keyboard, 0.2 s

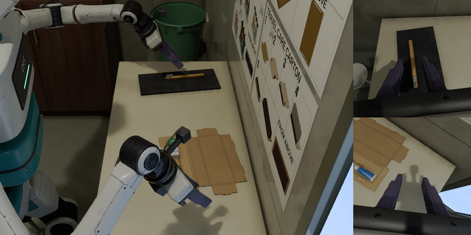R 63 742 583, 49 82 29, 51 0 -86, 45. L 14 768 1216, 60 79 11, 18 0 -98, 42. Base. Camera 853, 1 65 76, 100 -1 0

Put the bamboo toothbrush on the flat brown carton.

L> d14 f25 w2 j1
